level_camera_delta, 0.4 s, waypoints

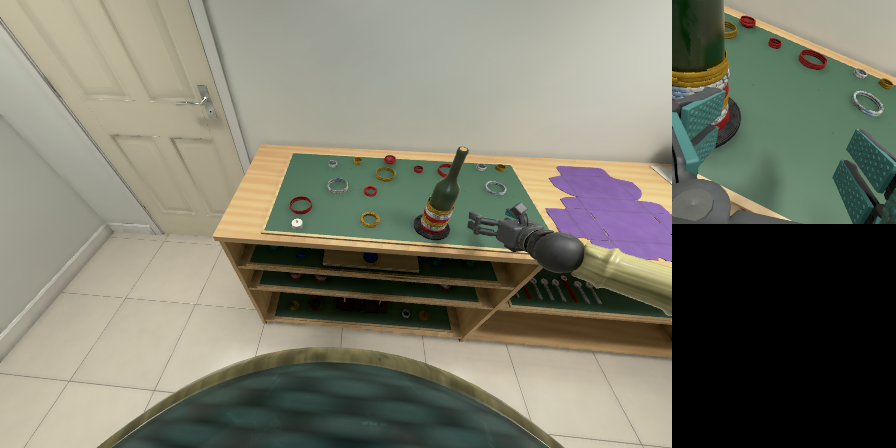R 457 564 534, -11 46 88, 99 0 12, 104. Base. Camera 688, 0 74 67, 100 0 0

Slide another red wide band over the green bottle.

R542514590500511499500 B500500500
